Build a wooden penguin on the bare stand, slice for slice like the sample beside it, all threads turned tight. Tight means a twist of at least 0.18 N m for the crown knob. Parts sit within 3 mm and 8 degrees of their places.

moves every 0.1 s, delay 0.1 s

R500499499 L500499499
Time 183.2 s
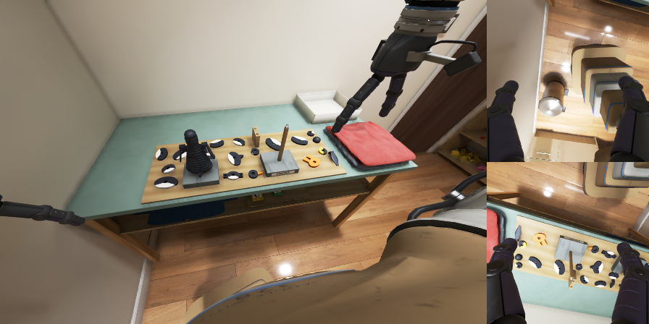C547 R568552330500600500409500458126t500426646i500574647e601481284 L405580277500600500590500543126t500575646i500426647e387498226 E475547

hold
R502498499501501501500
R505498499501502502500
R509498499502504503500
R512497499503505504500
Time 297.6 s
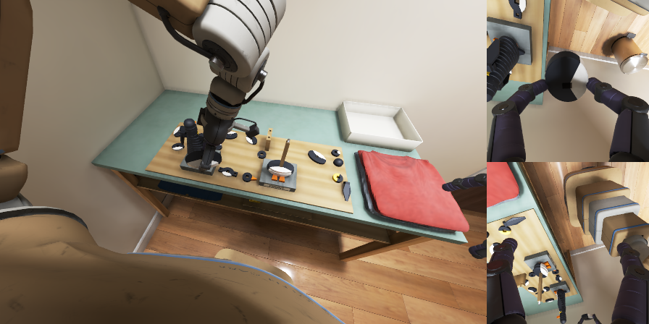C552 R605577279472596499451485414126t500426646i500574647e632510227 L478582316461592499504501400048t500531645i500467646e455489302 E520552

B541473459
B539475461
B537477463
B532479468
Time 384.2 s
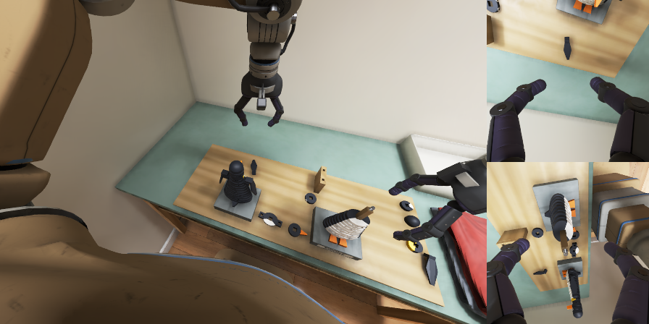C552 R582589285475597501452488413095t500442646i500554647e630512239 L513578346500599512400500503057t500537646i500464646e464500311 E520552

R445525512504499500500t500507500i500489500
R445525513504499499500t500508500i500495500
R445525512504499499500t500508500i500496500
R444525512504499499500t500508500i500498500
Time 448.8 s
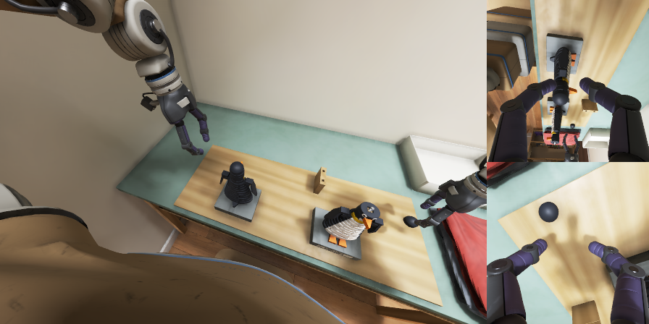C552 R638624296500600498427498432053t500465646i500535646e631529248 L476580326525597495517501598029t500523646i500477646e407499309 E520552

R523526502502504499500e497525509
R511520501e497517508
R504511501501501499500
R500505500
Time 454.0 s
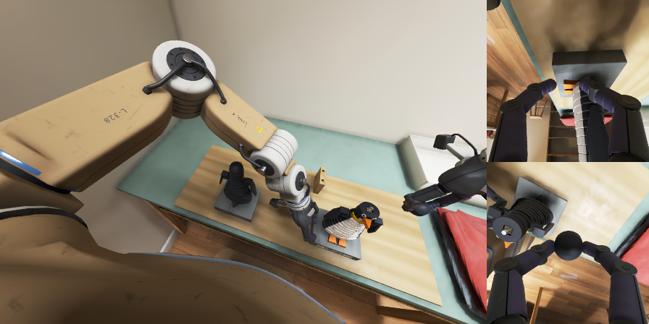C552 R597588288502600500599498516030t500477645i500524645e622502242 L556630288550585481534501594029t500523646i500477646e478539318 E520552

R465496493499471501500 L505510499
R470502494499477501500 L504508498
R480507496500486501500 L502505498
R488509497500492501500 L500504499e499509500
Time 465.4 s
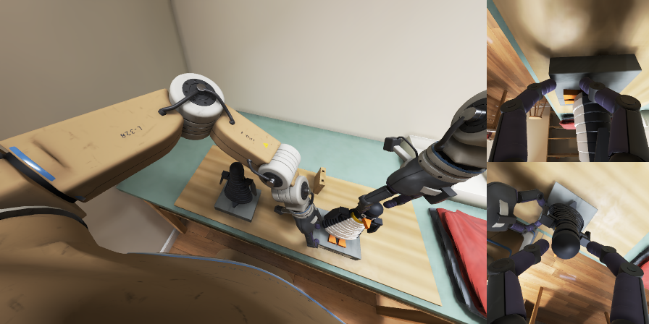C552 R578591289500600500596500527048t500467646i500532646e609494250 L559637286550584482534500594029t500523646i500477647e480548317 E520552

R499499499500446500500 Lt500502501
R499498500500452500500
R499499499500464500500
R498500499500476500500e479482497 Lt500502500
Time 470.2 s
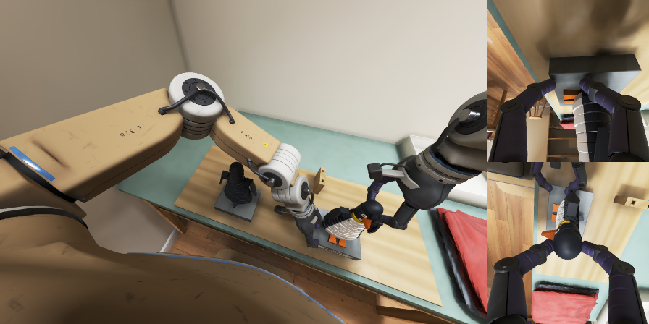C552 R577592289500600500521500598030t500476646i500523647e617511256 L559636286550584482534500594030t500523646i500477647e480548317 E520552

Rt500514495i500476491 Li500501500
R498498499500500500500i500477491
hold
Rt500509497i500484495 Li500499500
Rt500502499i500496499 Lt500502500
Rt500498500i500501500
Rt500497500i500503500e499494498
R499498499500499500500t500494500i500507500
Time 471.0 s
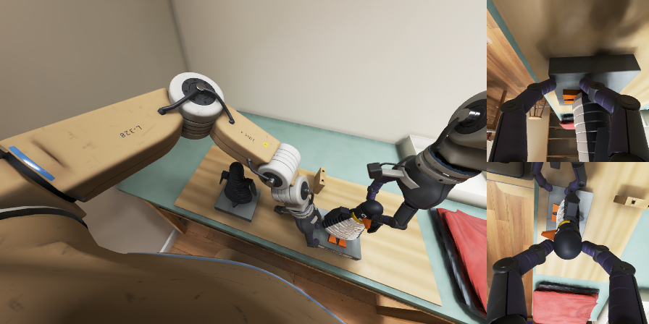C552 R577592289500600500521500598033t500474646i500524647e618512257 L559636286550584482534500594030t500523646i500477647e480548317 E520552

R499498499t500492500i500509499e498494498
R499498499500498500500t500495500e498494498
R499499499500494500500t500498500i500503499e497491497
R498499499500486500500e495488496
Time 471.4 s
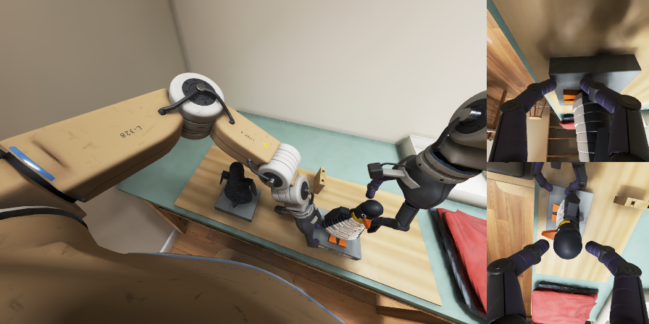C552 R577592289500600500519500598048t500467646i500532646e617509256 L559636286550584482534500594030t500524646i500477646e480548317 E520552

R498498499500474500500i500499500
R499498499501462500500e497493498
R499498500501451500500
R499499499500445500500
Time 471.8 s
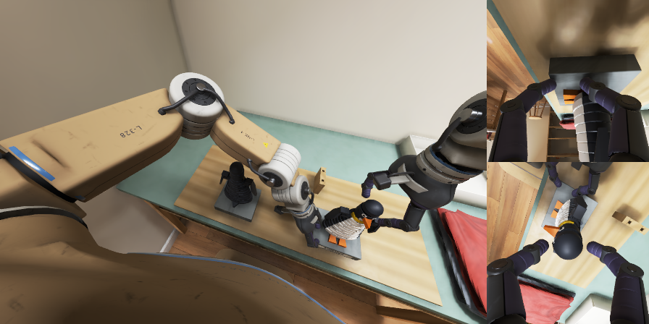C552 R577592289500600500482500598049t500467646i500532646e615505254 L559636286550584482534500594030t500524646i500477646e480548317 E520552

R499499499500441500500
R499499500500440500500e496495499 Lt500501501
R499498500500439500500
R498498499500440500500
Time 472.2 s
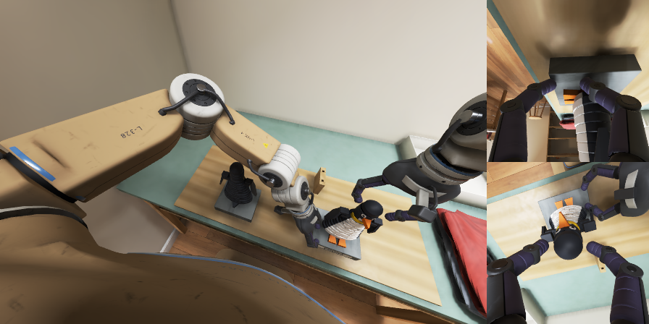C552 R577592289499600500415499552048t500467646i500532646e615503253 L559637286550584482534500594030t500524646i500477646e480548317 E520552

R498498499501440500500
R499499499501440500500
R499499499500441499500
R499499499500441499500
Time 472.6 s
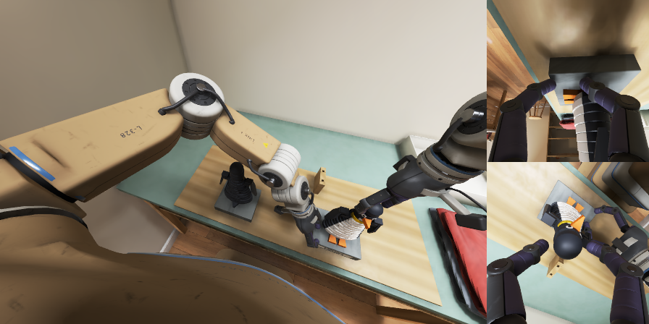C552 R577592289499600500406499467048t500467646i500532646e614502253 L559636286550584482534500594030t500523646i500477647e480548317 E520552

R498498499500440500500
R498498499500441500500e496495499
R499499500500440500500
R499499500501440500500
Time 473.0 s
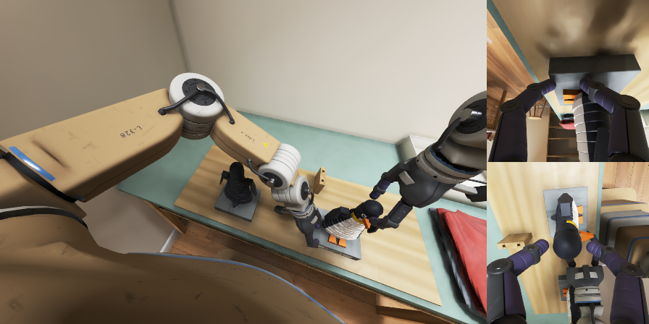C552 R577592288500600499466499406048t500467646i500532646e613500253 L559636286550584482534500594030t500523646i500477647e480548317 E520552

R499498499501439500500e496495499 Lt500502500
R499498499500440500500
R498498499500440500500
R498499499500440500500
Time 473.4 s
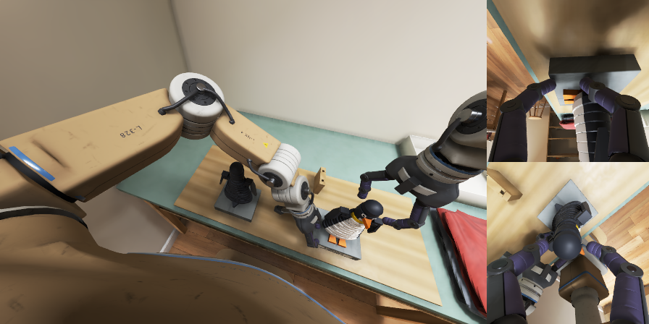C552 R578592289500600499551500414048t500467646i500532646e611498252 L559636286550584482534500594030t500524646i500477647e480548317 E520552

R499499499501440500500e495494499
R499499499501441500500
R499498499500441500500
R499498499500441500500
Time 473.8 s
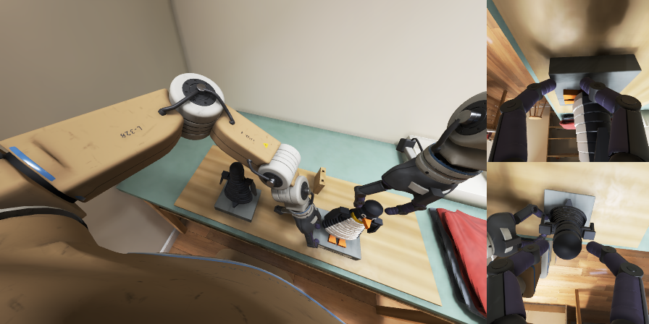C552 R577592289500600500599500486048t500467646i500532646e610496251 L559637286550584482534500594030t500524646i500477646e480548317 E520552

R499499499500441500500e495495499
R498499499500443500500 Lt500501501
R498498500500449500500
R499498500500458500500
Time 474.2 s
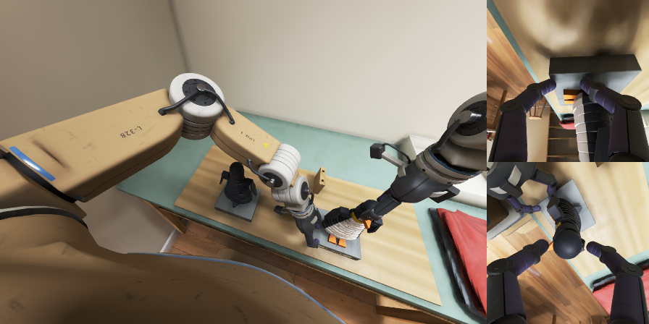C552 R577592289500600500575500566048t500467646i500532646e608494251 L559637286550584482534500594030t500524646i500477646e480548317 E520552

R498499499500470500500e489490498
R498499499500481500500e470475494
R499498499500492500500e474479495
hold
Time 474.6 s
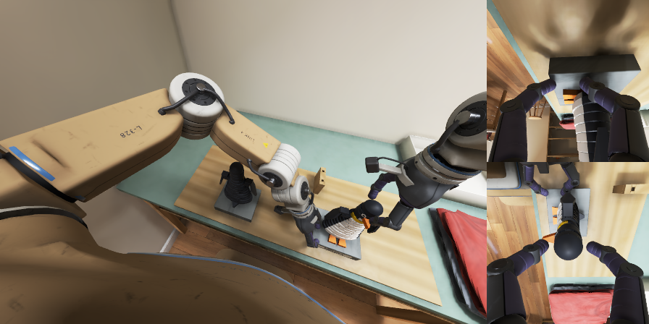C552 R577592289500600500536500593048t500467646i500532646e602489249 L559636286550584482534500594030t500523646i500477647e480548317 E520552

Lt500501500
hold
hold
hold
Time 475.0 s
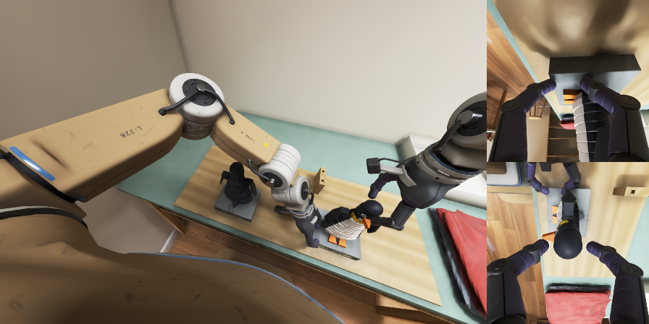C552 R577592289500600500535500594048t500467646i500532646e599486249 L559637286550584482534500594030t500523646i500477647e480548317 E520552

hold
R499499499
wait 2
R498498499t500502500i500498500
Rt500508500i500493500e503503502
Rt500508499i500488498
R498499500501501500500t500503500i500497500e506506503
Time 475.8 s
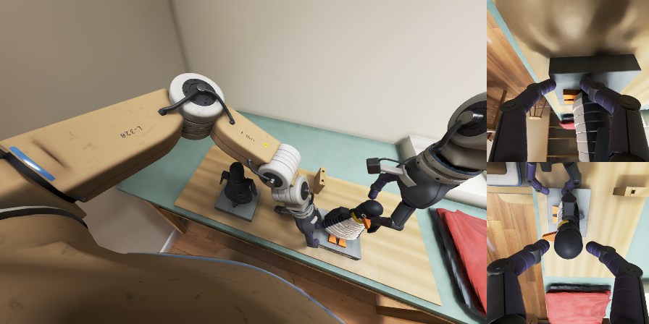C552 R577592288500600500535500594044t500469646i500530646e600487249 L559637286550584482534500594030t500524646i500477647e480548317 E520552

R498499500501506500500t500504501e509508503
R498499499500512500500t500508498i500488497e511511504
R499499499500523499500t500521492i500469488e513514506
R499499499500536499500t500531485i500455476
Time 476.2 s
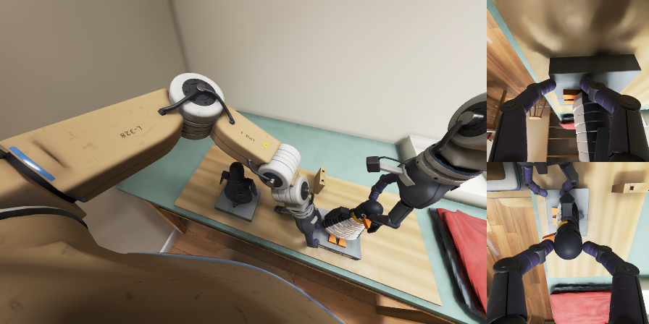C552 R577592289500600500543500590034t500475646i500526646e604489249 L559636286550584482534500594030t500524646i500477647e480548317 E520552

R499498499500547500500t500531485i500455475e509511505
R499497499500555500500t500532484i500455474e511513505
R499497499500559500500t500531485i500456475
R498497499500561500500t500530486i500457477
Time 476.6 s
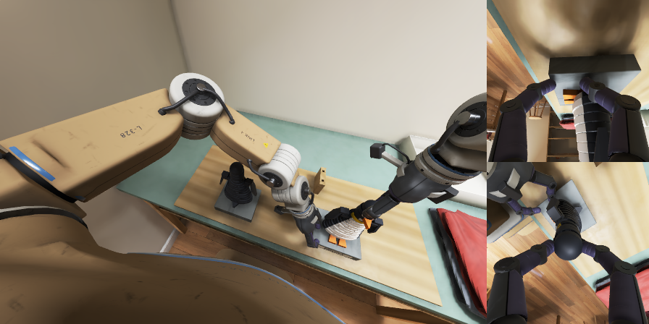C552 R577592288500600500589500546029t500477645i500523645e609495251 L559636286550584482534500594030t500523646i500477647e480548317 E520552

R498497499500559500500i500458477
R498497499500560500500t500529487i500459478e502504502 Li500501500
R498497499500560500500t500528487i500460479
R498497499500559499500t500527488i500461480
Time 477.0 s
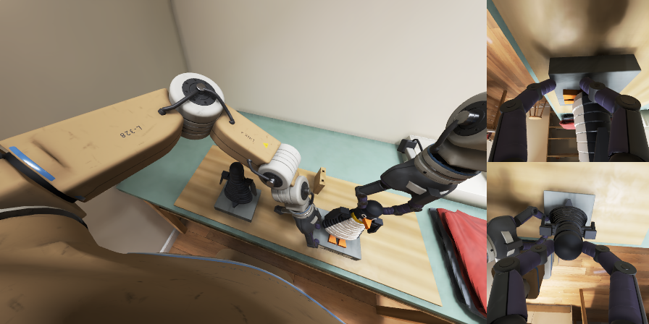C552 R577592289500600500592500460029t500477645i500523646e611498252 L559636286550584482534500594030t500523646i500477647e480548317 E520552

R499497499500560500500
R498497499500560500500e502503502
R498497498500560500500
R498497499500561500500
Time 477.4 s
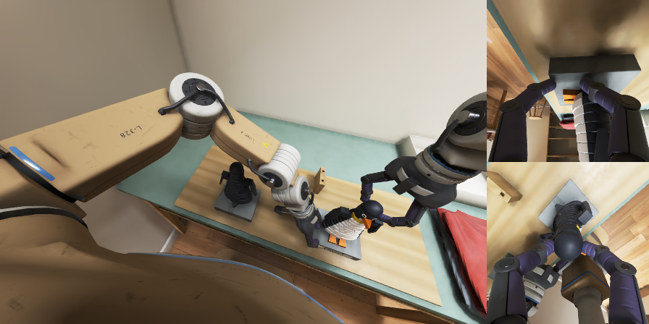C552 R577592289500600500528500404030t500477645i500523646e612500253 L559636286550584482534500594030t500524646i500477647e480548317 E520552

R498497499500560500500
R498497499500560500500e501504501
R498497499500560500500
R498497499500559500500e499499500
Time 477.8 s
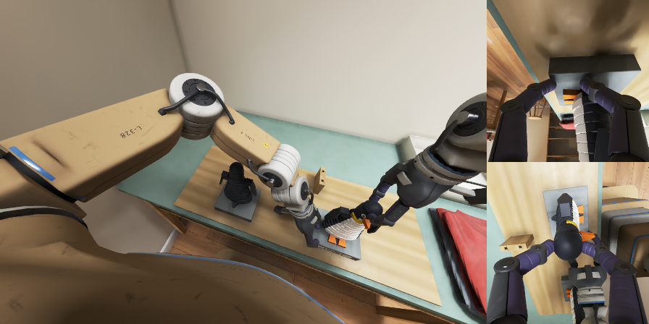C552 R577592289500600500443500418030t500477645i500523646e613502253 L559636286550584482534500594030t500523646i500477647e480548317 E520552

R498497499500560500500
R498497499500559500500 Li500499500
R498497499500559500500e502503501
R498497499500560500500
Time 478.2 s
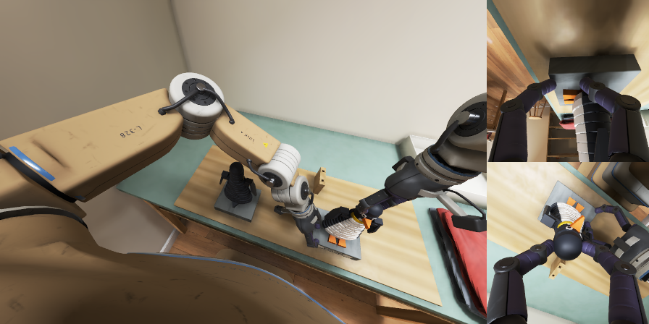C552 R577592288500600500400500491030t500477645i500523646e614503254 L559636286550584482534500594030t500523646i500477647e480548317 E520552

R498497499500560500500
R498497499500560501500
R499497499500559500500e502503501
R498497499500558500500
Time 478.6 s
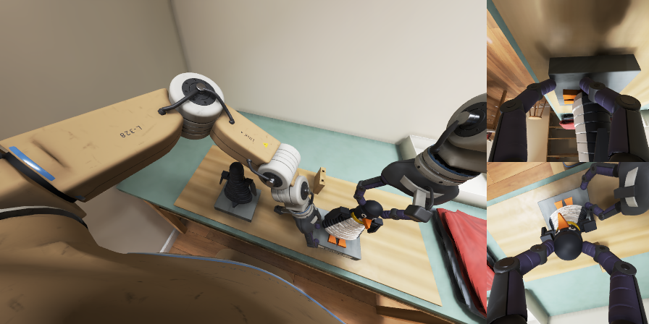C552 R577592288500600500431499572030t500477645i500523646e615505254 L559636286550584482534500594030t500523646i500477646e480548317 E520552

R498497499500554500500
R499497499500544500500
R499497499500531500500 Li500501500
R499497499500521500500e502507503 Li500501500
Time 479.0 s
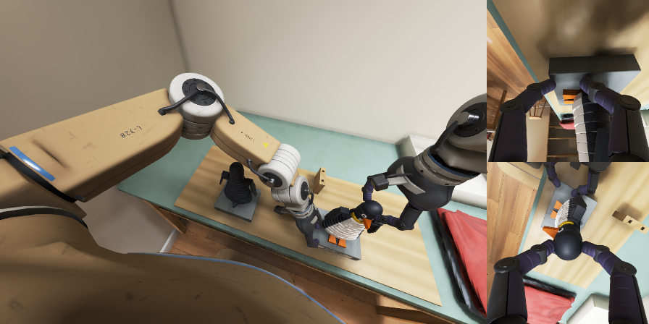C552 R577593288500600500499500600030t500477645i500523646e616506255 L559637286550584482534500594030t500523646i500477646e480548317 E520552

R499497499500511500500 Li500500501
Li500500501
Li500499500
Lt500502500i500499500
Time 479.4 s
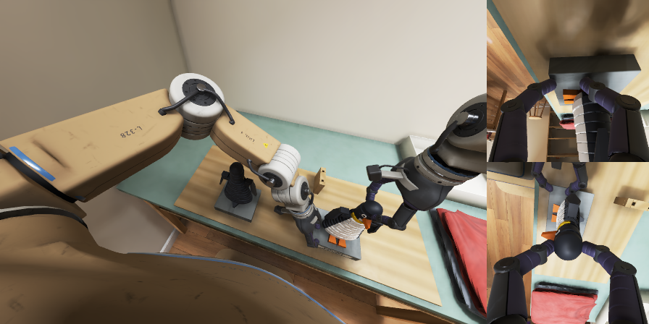C552 R577593288500600500519500598029t500477645i500523646e617508255 L559637286550584482534500594030t500524646i500478647e480548317 E520552

Rt500520492i500470487
Rt500507498i500489497
Rt500499500i500501500
Rt500497500i500503500e497497500 Lt500501501
Rt500496500i500504500
R498498499500499500500t500493500i500506500e497495499
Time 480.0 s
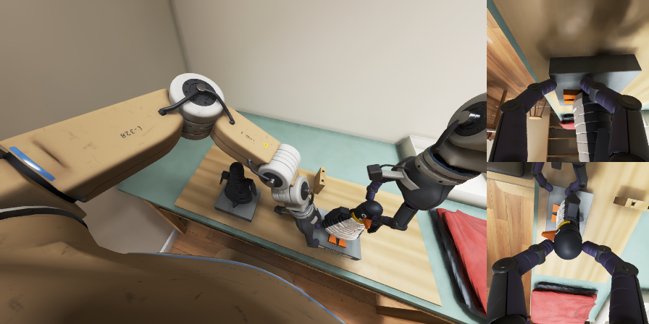C552 R577592289500600500519500598036t500474645i500526646e617508255 L559637286550584482534500594030t500524646i500478646e480548317 E520552

R498499499500498500500i500506500e496494499
R498499499500494500500i500504500e496493499
R499499499500488500500
R499498500500477500500
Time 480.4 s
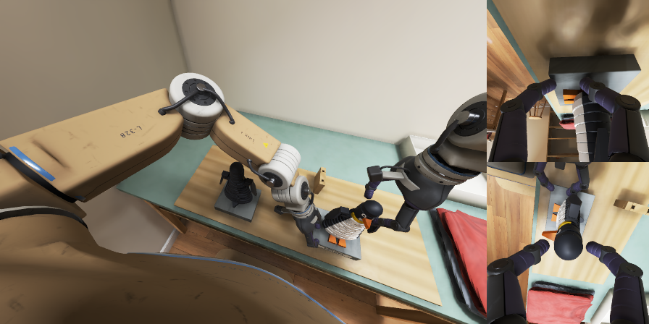C552 R577592288500600500512500599047t500468645i500532646e615505254 L559637286550584482534500594030t500524646i500477647e480548317 E520552

R499499500500465500500
R499499499500453500500e497496499
R499498499501445500500
R499498499501442500500
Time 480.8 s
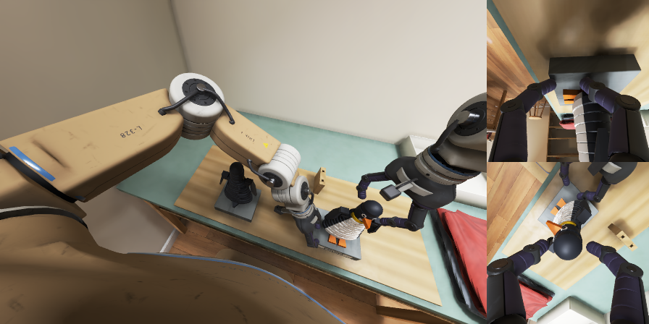C552 R577592288500600500457500590048t500468645i500532646e615504254 L559636286550584482534500594030t500524646i500477647e480548317 E520552

R498499499500440500500e496496500
R498499499500439499500
R498498500500440500500
R499498499500440500500
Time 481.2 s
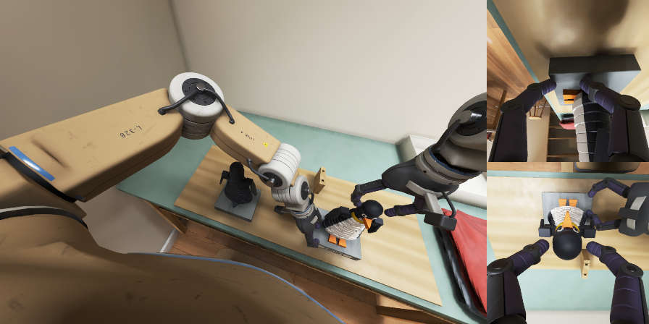C552 R577592289499600500403499524048t500468645i500532646e614502253 L559636286550584482534500594030t500524646i500477647e480548317 E520552

R499499499500441500500 Lt500501500
R499499499500440500500
R498498499500440500500
R498498499501440500500e495495500
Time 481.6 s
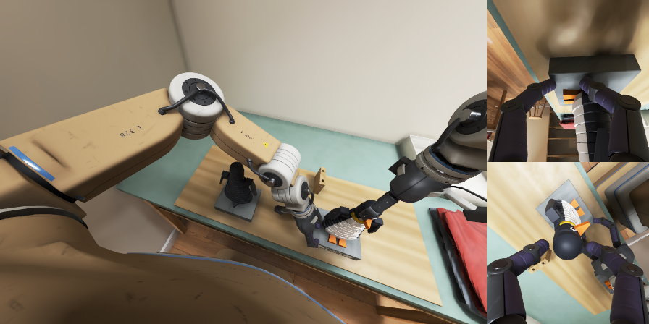C552 R577592288499600499420499440048t500468645i500532646e613501253 L559636286550584482534500594030t500524646i500477647e480548317 E520552

R499499500501439500500
R499499500501441499500
R499498499500440499500
R499498499500439500500e495494500
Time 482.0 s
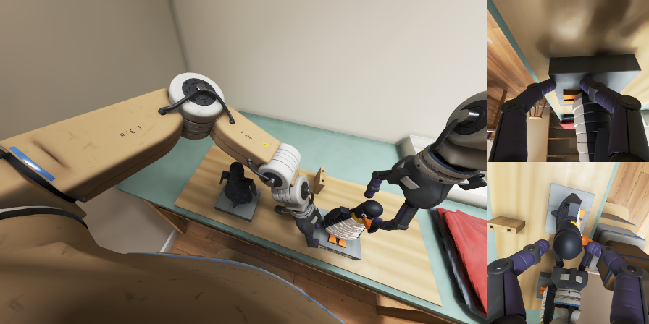C552 R577592289500600500495500400048t500468645i500532646e612499253 L559636286550584482534500594030t500524646i500477647e480548317 E520552

R499498499500440500500
R498499499501440500500
R498499499500441500500e496496499
R499499499500441500500
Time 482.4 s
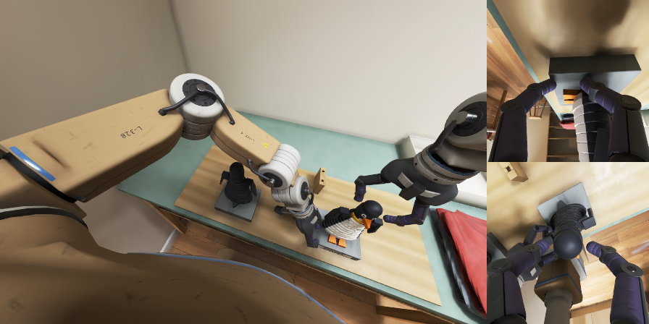C552 R577592289500600500574500433048t500468645i500532646e610497252 L559637286550584482534500594030t500524646i500477647e480548317 E520552

R499498499500439500500
R499498499500440500500e495495499
R499499499500439500500
R498499499500440500500
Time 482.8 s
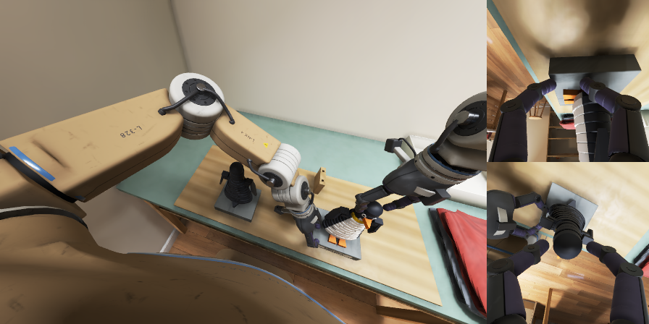C552 R577592289501600500599499515048t500468645i500532646e608495251 L559636286550584482534500594030t500524646i500477647e480548317 E520552

R498499499500440500500 Li500499500
R498498500500446500500e495495499
R499498500500457500500e492492498
R498499499500468500500e488489498
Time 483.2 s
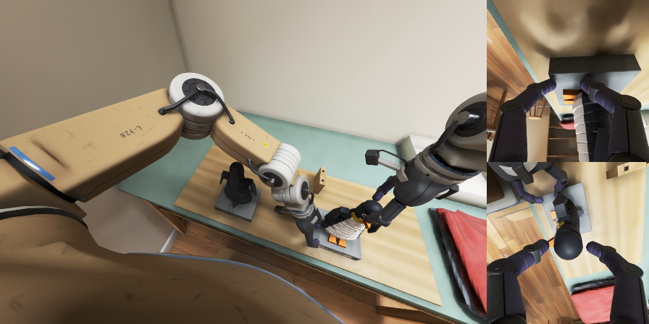C552 R577592289500600500556500583048t500468645i500532646e607493251 L559636286550584482534500594030t500524646i500477646e480548317 E520552

R498499499500479500500e469476495
R499498499500490500500e468477494
Lt500501501
Lt500500501
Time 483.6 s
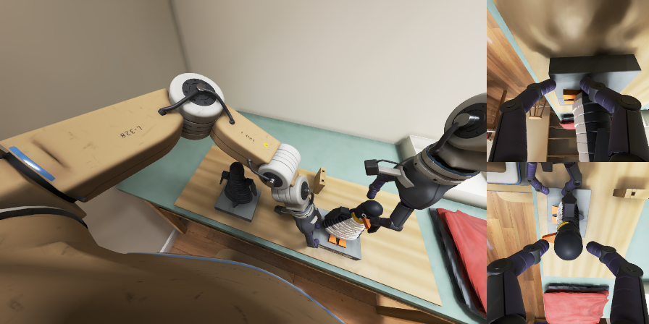C552 R577592288501600500533500595048t500468645i500532646e597485249 L559636286551584482534500594031t500524646i500477646e480548317 E520552

hold
Li500501500
hold
Rt500510500i500490500
R499499500t500508499i500488498 Lt500501500
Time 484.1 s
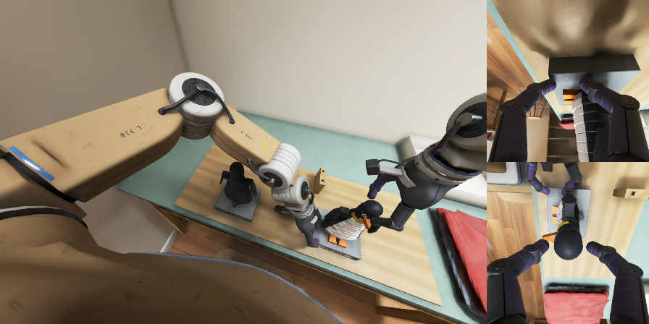C552 R577592288500600500533500594047t500468646i500532646e596484248 L559636286551584482534500594029t500523646i500477646e480548317 E520552

Rt500503500i500497500
Rt500501500i500498500
R499498499500503500500t500515496i500480494
R499498499500508500500t500528489i500462482e508505502 Lt500501500i500499500
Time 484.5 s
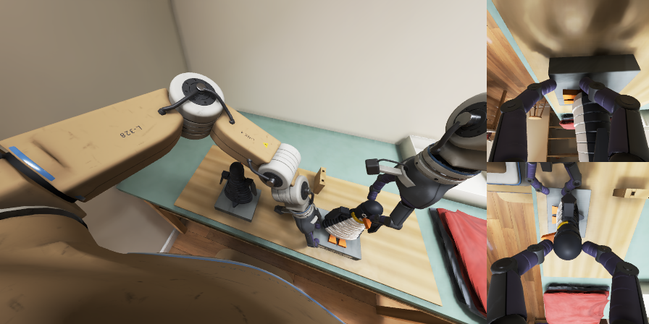C552 R577592289500600500533500594036t500473645i500526646e596485248 L559636286551584482534500594029t500523646i500478646e480548317 E520552

R499499500500518500500t500533484i500455474e517512504
R499499500500530500500t500531485e524518506 Lt500501500
R499498500501541500500t500532484i500455474e529525508
R499498500501551500500e524524508
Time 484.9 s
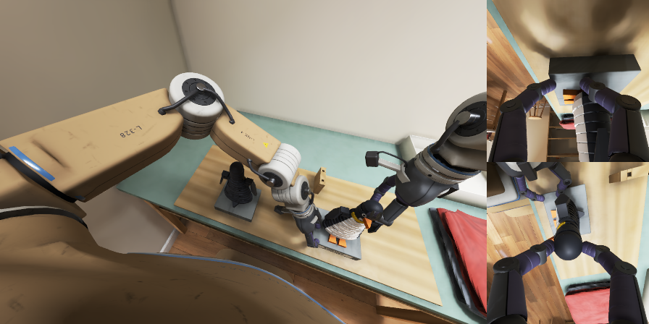C552 R577592289500600500562500578030t500476645i500523645e603489250 L559636286550584482534500594030t500524646i500477646e480548317 E520552

R499498500500558500500
R499498499500560499500
R499498499500560499500
R499498499500560500500
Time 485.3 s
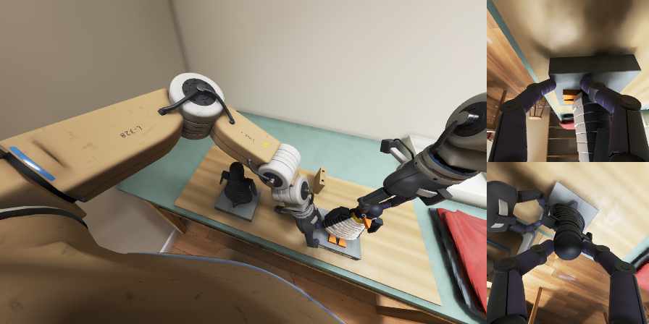C552 R577592289500600500600500506030t500476645i500523645e610496252 L559636286550584482534500594030t500524646i500477646e480548317 E520552

R499498499500560500500e502504502
R499498499500560500500
R498498499500560499500
R499498499500559500500
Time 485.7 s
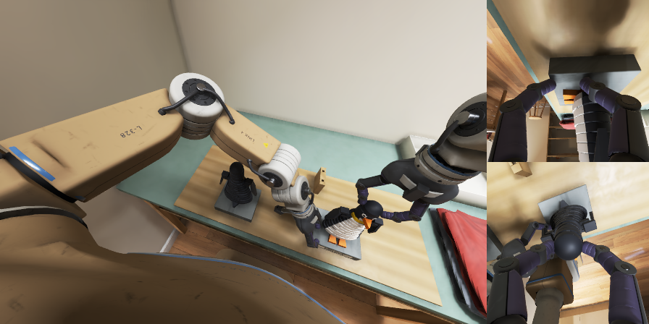C552 R577592289500600500568500426030t500476645i500523645e611498252 L559636286550584482534500594030t500524646i500477646e480548317 E520552

R498498499500560500500e501504503 Lt500501501
R498498499499561500500
R498498499499560500500
R498498499500559500500e502504502
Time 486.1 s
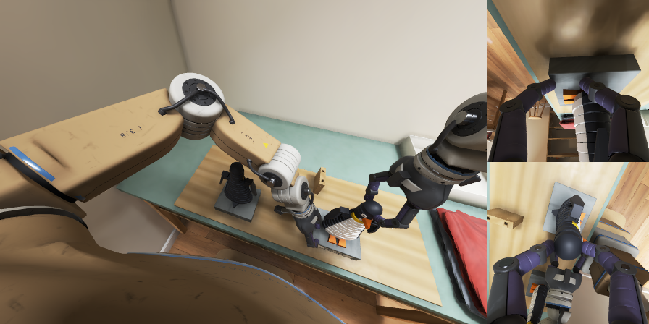C552 R577593289500600499486499401030t500477645i500523645e613500253 L559637286550584482534500594030t500523646i500477646e480548317 E520552

R498498499500559500500
R498498500500559500500
R498498500500560500500e499501501
R498498500500560500500
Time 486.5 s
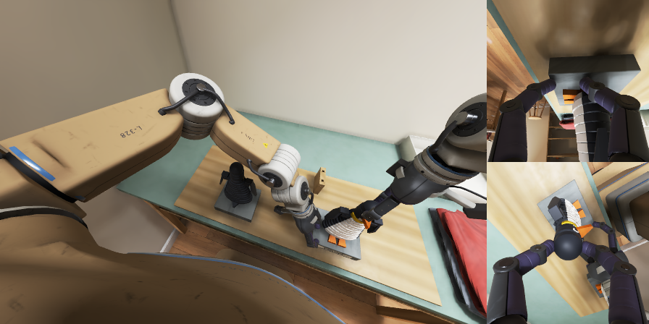C552 R577593289500600500415500448030t500477645i500523645e614503254 L559637286550584482534500594030t500523646i500477646e480548317 E520552

R498497500500559500500 Lt500501500
R499498500500560500500e502504502
R499498500500561500500
R498498500500560500500
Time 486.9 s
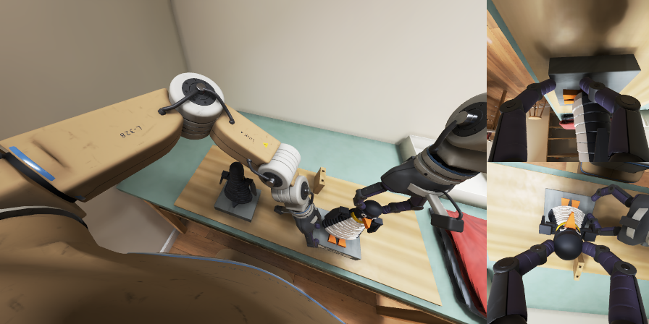C552 R577593289500600500405500532030t500477645i500523645e614503254 L559637286550584482534500594030t500524646i500477646e480548317 E520552

R498498500500561500500e502504501
R499498500500561500500
R499498500500556500500
R499498500500548500500
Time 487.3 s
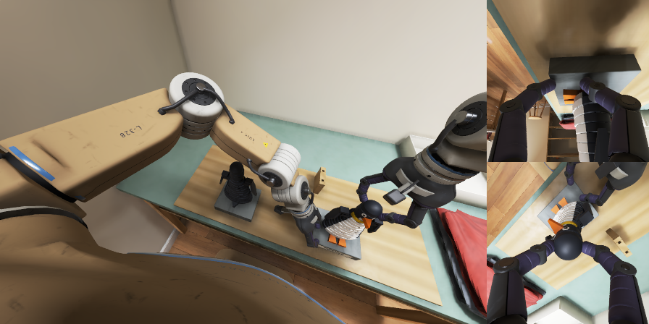C552 R577593289500600500455500590030t500477645i500523645e615505255 L559636286550584482534500594030t500524646i500477646e480548317 E520552

R499498500501538500500e501501500
R499498499501527500500
R499498499500516500500
hold
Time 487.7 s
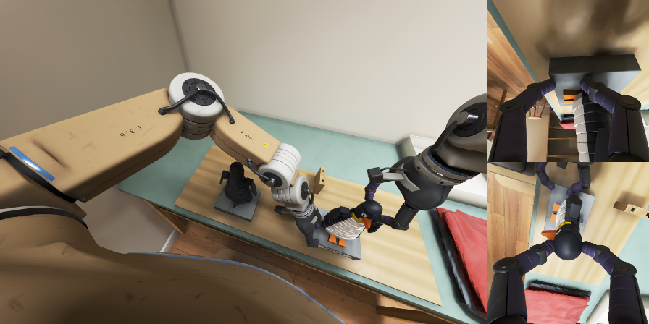C552 R577593289500600500514500599030t500477645i500523645e616506255 L559636286550584482534500594030t500524646i500477646e480548317 E520552

Rt500527489i500461481
Rt500526489i500463481
Rt500527488i500461480
Rt500515495i500478492
Rt500501500i500499500
Rt500498500i500502500
Rt500496500i500504500
Rt500494500i500506500
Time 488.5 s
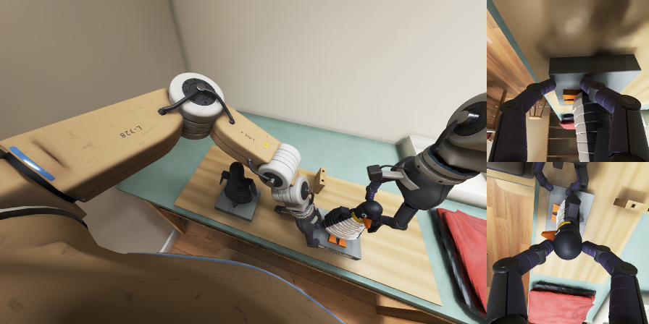C552 R577592289500600500517500599034t500474645i500525646e616506255 L559636286550584482534500594030t500524646i500477646e480548317 E520552

R498498499500499500500t500493500i500507500
R498498499500496500500t500496500i500505500
R498499499500492500500t500498501
R499499500500483500500
